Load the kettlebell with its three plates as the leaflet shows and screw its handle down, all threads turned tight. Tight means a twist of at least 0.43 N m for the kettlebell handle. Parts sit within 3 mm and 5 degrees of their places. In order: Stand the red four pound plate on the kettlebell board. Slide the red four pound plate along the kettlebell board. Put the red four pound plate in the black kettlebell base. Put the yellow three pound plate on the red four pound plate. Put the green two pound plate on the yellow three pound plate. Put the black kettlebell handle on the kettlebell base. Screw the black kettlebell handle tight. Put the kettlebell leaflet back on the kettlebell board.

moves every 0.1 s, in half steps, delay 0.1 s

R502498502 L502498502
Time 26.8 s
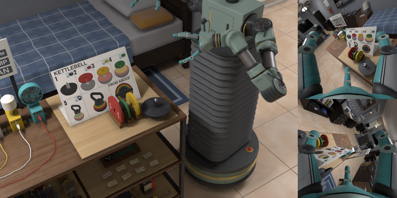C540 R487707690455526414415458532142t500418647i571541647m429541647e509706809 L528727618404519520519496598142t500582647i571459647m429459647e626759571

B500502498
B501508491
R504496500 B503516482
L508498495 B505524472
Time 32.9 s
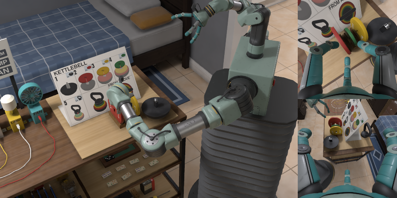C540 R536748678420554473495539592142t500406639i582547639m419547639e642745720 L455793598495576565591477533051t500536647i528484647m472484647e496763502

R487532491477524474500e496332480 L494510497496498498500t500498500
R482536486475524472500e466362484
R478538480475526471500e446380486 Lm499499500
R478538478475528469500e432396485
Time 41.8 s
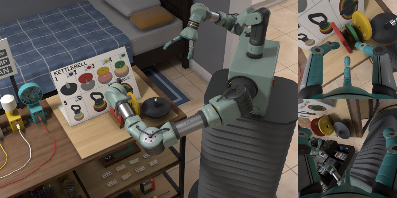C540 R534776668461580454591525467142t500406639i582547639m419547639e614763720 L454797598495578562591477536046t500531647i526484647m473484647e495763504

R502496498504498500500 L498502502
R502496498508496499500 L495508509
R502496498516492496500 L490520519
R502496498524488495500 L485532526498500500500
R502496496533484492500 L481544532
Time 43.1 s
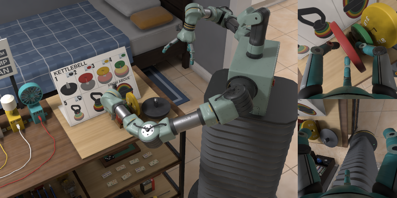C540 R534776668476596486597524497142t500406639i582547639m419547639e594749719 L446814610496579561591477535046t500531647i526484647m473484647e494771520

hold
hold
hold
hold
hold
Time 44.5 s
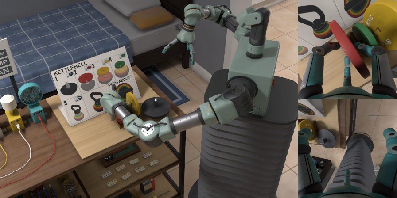C540 R534776668477597491597523502142t500406639i582547639m419547639e593747719 L445817611495579561591478536042t500528647i525485647m475486647e494771521

Lt500495500i495503500m505502500
Lt500494500i495503500m505502500
Lt500494500i495503500m504503500
Lt500500499i495503500m504503500
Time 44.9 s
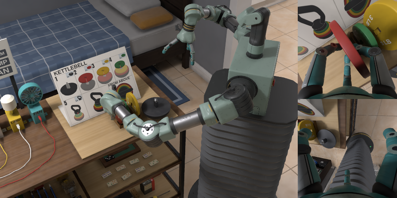C540 R534776668477597491597523502142t500406639i582547639m419547639e593747719 L445817611495579561591478536027t500521647i518489647m481489647e494771521

Lt500501499i495503499m504503500
Li495503500m505503500
Li495503500m505503500
Li496503500m505503500
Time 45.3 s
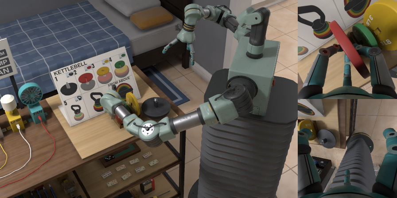C540 R534776668477597491597523502142t500406639i582547639m419547639e593747719 L445817611495579561591478536020t500521647i513492647m485491647e494771521

Li495504500m505503500
R504498498 Li494504499m505503499
Li494504499m506503499
Lm506504500
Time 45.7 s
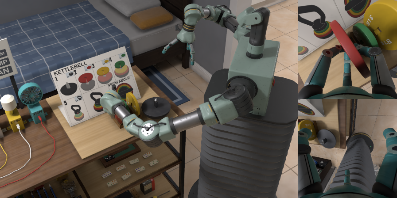C540 R534776668477597491597523502142t500406639i582547639m419547639e593747719 L445817611495579561591478536014t500522647i509494648m490494647e494771521

Li498503498m501502499
Lt500487495i484511489m514509490
Lt500476488i472518475m526516476
Lt500469482i465522464m533520467
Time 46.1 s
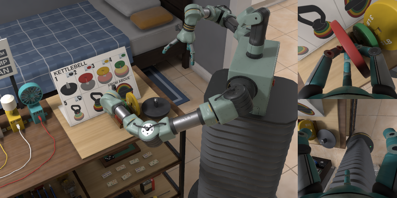C540 R534776668477597491597523502142t500406639i582547639m419547639e593747719 L445817611495579561591478536007t500521647i506495647m495497646e494771521

L504494498t500471482m531517469
L504486498i465523464m529516471
L504470498502502498500i465523465m528515473
L504450498m528516472e493484507
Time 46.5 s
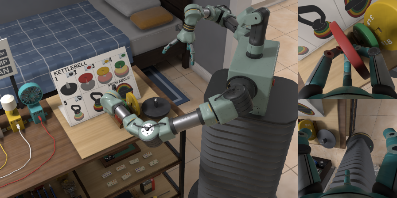C540 R534776668477597491597523502142t500406639i582547639m419547639e593747719 L445817611495579561591478536003t500518645i505494647m498499643e494771521

L502422496505500493500
L498392496511500487500
L495364490516498478500
L495358488519498470500
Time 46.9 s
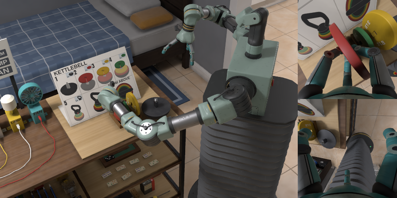C540 R533776668477597491597523502142t500406639i582547639m419547639e593747719 L444808611498578562590474535002t500517645i503493647m497500643e493769521

R502494496502500500500 L501372488522496463500
R495492488502500496500 L515396490522496459500i475525469
R486488477505498491500 L536422498524498457500t500476485i474525468
R476482464506496485500 L557444502524498457500
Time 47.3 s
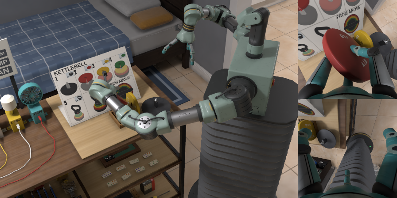C540 R533776668478597491598522502142t500406639i582547639m419547639e592747719 L445790610512570571582453533004t500515644i497492645m495502644e491760521

R467476451510494481500 L571460505524498457500
R457472438510492477500 L581470505523496455500
R450474429510494479500 L583474505523496455500
R446480423508494483500 L583478505524496457500
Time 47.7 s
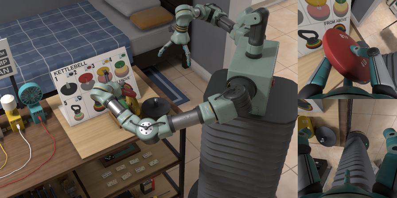C540 R528773662488599495599513506142t500406639i582547639m419547639e578741714 L454785611524558578570434528004t500515644i497491645m495501644e492764518

R445488421 L583484507524498457500
R443492420503498494500 L583488509524498457500e535576492
R443496420e420480432 L583492509524498457500e538580496
R443496422e424482430 L584498511524498457500e544582497
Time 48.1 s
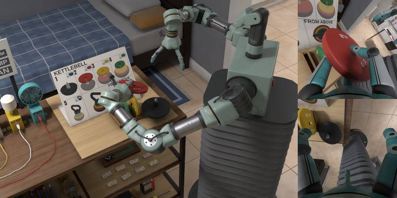C540 R518771647497600499600504509142t500406639i582547639m419547639e561735703 L469784613535539585549415519003t500514644i497490645m496501644e497775514

R443498422502500500500 L584502511524498457500e548580495
R445496421 L584506511524498457500e554580496
R443496420502498498500 L581508509524498459500e556578498
R443496422 L575508508522498461500
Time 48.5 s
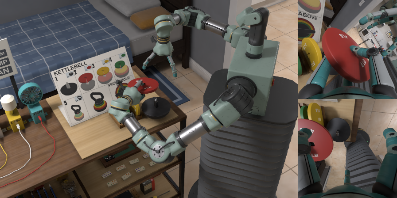C540 R508771634498600500600502509142t500406639i582547639m419547639e549732691 L483785616540519590527404508003t500514644i496490645m496500644e505789512

R446498425 L563506507519498468500
R453498433500500500500 L549502505514498476500
R464498446500500500500 L532498503508498485500t500479487m529517472
R474496461 L518494502505500491500
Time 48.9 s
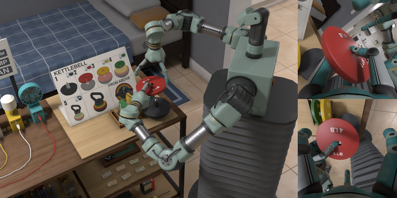C540 R498771622499600500600501509142t500406639i582547639m419547639e540731679 L492787617541503591511401499003t500512643i495487644m499499642e514800512

R485496475 Lm526516475
hold
Lm519515482
R504496502500500500500
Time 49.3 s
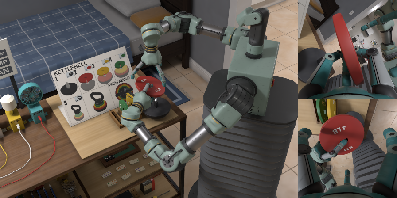C540 R495771618499600500600501510142t500406639i582547639m419547639e537730673 L493788617541501591508400497007t500511642i494489643m510500634e516802512

Li477528470m513513487
hold
Lt500480487m513514485
hold
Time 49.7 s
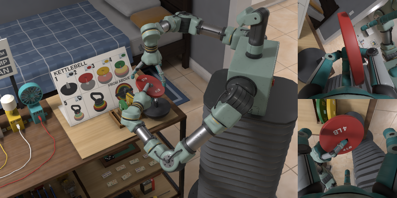C540 R495771618500600500600500510142t500406639i582547639m419547639e537729672 L493787617541501591508400497007t500511643i494489643m511500635e516802512

R506498501 L506490501
L508490503
R508496503
R506496501
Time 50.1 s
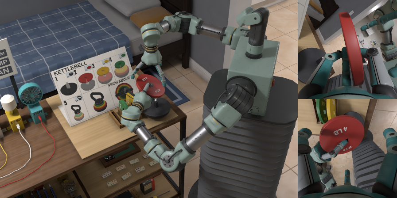C540 R495771618500600500600500510142t500406639i582547639m419547639e537730673 L493787617541501591508400497008t500512643i494489643m511500635e516802512

hold
hold
R504500500 L504492500500500496500
R502504500 L504490500499500490500
R500510500 L504490500498500478500
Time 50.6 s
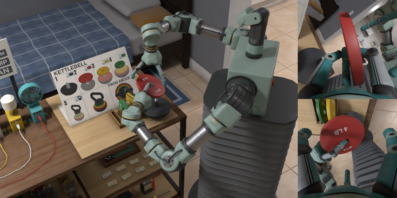C540 R495771618500600500600500510142t500406639i582547639m419547639e537730673 L494788617541500591507400497008t500512643i494489643m511500635e516802512

R498514498 L506490501499500468500
R496520498 L506490501498500460500
R496524496 L508490501497500456500
R496528498 L506490499497500456500
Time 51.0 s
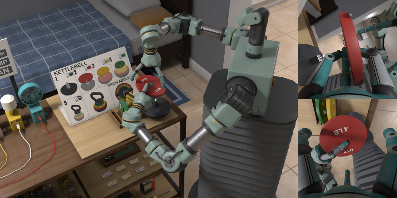C540 R494774618500600500600500510142t500406639i582547639m419547639e536731672 L494787617540494591489401499008t500512643i494489643m511500635e517803512

R498532498 L506490501498500460500
R500536500 L506490501499500468500
R502540500 L506490501499500476500
R504532502
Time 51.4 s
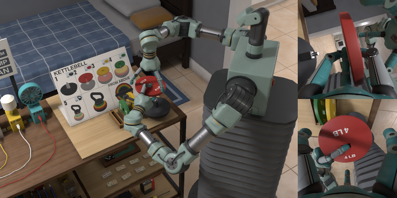C540 R493779618500600500600500510142t500406639i582547639m419547639e536735672 L494787617538488592468405501008t500512643i494489643m511500635e520806513

R506524501
hold
R504504500
hold
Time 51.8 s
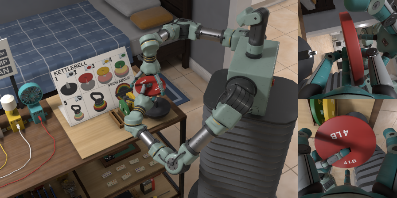C540 R493784618500600500600500510142t500406639i582547639m419547639e536739672 L494787617538486592463407501008t500512643i494489643m511501635e521807513

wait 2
Rt500505503i495498503m502499502
Rt500506504i495497504
Ri495497504m503499503
Rt500504502i496497503m503498503
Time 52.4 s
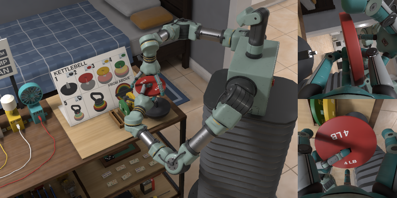C540 R493784618500600500600500510142t500410642i579546641m420546640e536739672 L494787617538486592463407501008t500512643i494489643m511501635e521807513

Rt500503502i495497503m504498503
Ri495497503m505497503
Rt500498499i495498503m506497504
Ri496498502m505497503
